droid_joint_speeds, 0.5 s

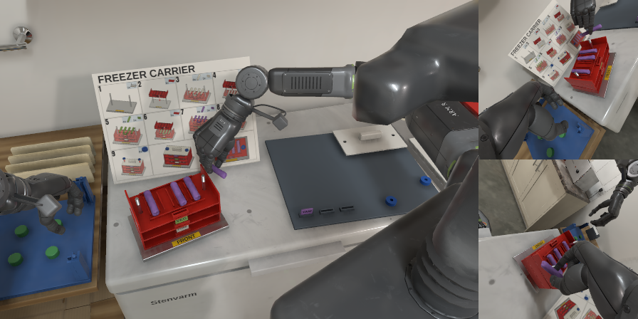R joints 88 30 -93 79 117 -57 -68, 519 -48 154, 20 4 -98, -23 97 0, 3, tips 15 34 124, 16 59 126, 7 45 63, -10 43 56, -22 42 51. L joints 99 62 -102 93 107 -50 -22, 515 282 193, 0 0 -100, -68 73 0, 31, tips 15 -24 124, 23 -70 125, 6 -70 125, -10 -40 66, -21 -39 60. Torso joints 356. Base. Camera -43 246 782, 61 -39 -69, -54 -84 0

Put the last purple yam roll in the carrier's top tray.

[0.17, -0.52, -0.26, -0.19, -0.34, 0.42, 1.01, 1.00, 0.002, -0.002, 0.000, 0.000, 0.000, 0.000, -0.002, 0.000, 0.002, 0.000, 0.000, 0.002, 0.002, 0.000, 0.002, 0.01, 0.00, 0.00, 0.00, 0.00, -0.01, 0.01, 0.67, 0.000, 0.000, 0.000, 0.000, 0.000, 0.000, 0.000, 0.000, 0.000, 0.000, 0.000, 0.000, 0.000, 0.000, 0.000, -0.003, 0.000, 0.000, 0.000]
